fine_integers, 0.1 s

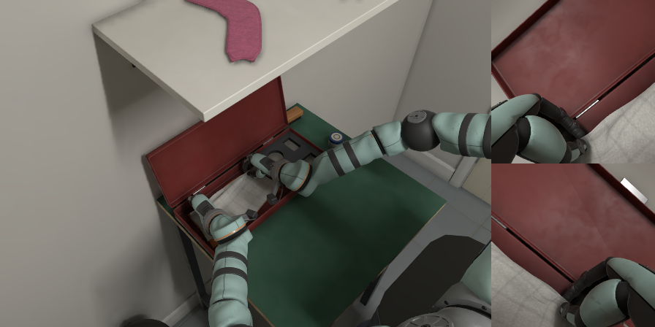R 650 19 26, 47 13 -88, 88 -5 46, 0, tips 14 38 101, 17 50 104, 3 50 104. L 650 191 26, 47 -12 -87, -88 -7 -47, 0, tips 14 -38 102, 17 -49 104, 3 -48 103. Base. Camera 110 470 919, 49 -40 -77, -67 -74 -4
64991,1855,2580,20191,19774,6350,0,1356,3774,10145,1686,5027,10438,310,4974,10361,65027,19052,2648,-20346,19560,-6398,0,1367,-3763,10179,1745,-4940,10448,323,-4839,10345,0,0,0

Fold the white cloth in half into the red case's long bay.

64997,1847,2579,20191,19773,6348,338,1308,3073,10295,1787,5078,10441,318,5280,10468,65023,19055,2645,-20347,19559,-6393,204,1317,-3109,10282,1750,-5040,10404,322,-5241,10448,-10,13,0
